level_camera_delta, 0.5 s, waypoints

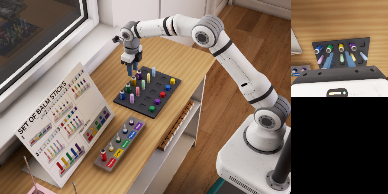R -60 1242 1371, 1 100 -1, 49 0 87, 36. Camera 2148, 0 72 70, 100 0 0

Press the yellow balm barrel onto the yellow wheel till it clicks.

R502532508500501501500
